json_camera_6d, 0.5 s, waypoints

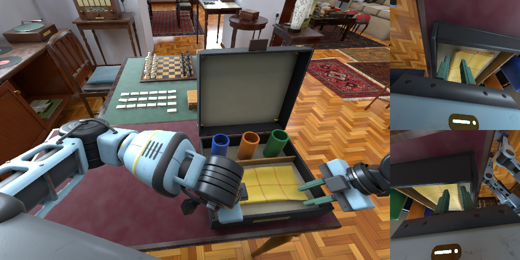R 310 182 468, -49 53 69, 11 82 -56, 28. L 97 195 458, 26 52 82, -10 -83 55, 26. Base. Head 15 46. Camera 1326, 0 -69 -72
{"right": {"position": [0.310, 0.182, 0.468], "rotation": [0.864, 0.204, 0.460, 0.105, 0.820, -0.562], "gripper": 0.028}, "left": {"position": [0.097, 0.195, 0.458], "rotation": [-0.959, 0.227, 0.167, -0.099, -0.826, 0.555], "gripper": 0.026}, "base": [0.000, 0.000, 0.000], "head": [0.260, 0.802]}

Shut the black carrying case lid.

{"right": {"position": [0.306, 0.102, 0.422], "rotation": [0.868, 0.006, 0.496, 0.267, 0.837, -0.478], "gripper": 0.080}, "left": {"position": [0.045, 0.131, 0.416], "rotation": [-0.960, 0.227, 0.165, -0.100, -0.826, 0.555], "gripper": 0.060}, "base": [0.000, 0.000, 0.000], "head": [0.259, 0.802]}
